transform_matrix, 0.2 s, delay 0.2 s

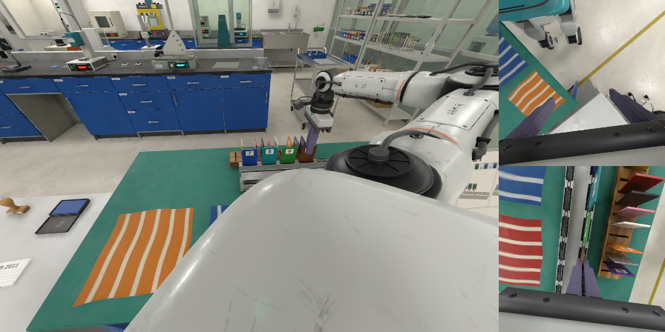R 164 -677 131, 0 0 -100, 53 -85 0, 3. L 405 173 338, 0 0 -100, 0 100 0, 128. Base. Head -62 42. Camera 109 -74 548, 35 -66 -67, -88 -47 0
right matrix: 0.845 0.534 -0.002 0.164 0.534 -0.845 -0.004 -0.677 -0.004 0.002 -1.000 0.131; gripper: 0.003
left matrix: -1.000 -0.002 0.000 0.405 -0.002 1.000 -0.001 0.173 0.000 -0.001 -1.000 0.338; gripper: 0.128
base: 0.000 0.000 0.000
head: -1.082 0.731

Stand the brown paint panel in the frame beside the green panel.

right matrix: 0.845 0.534 -0.003 0.164 0.534 -0.845 -0.003 -0.677 -0.004 0.001 -1.000 0.131; gripper: 0.018
left matrix: -1.000 -0.002 0.000 0.406 -0.002 1.000 -0.001 0.173 0.000 -0.001 -1.000 0.338
head: -1.081 0.731
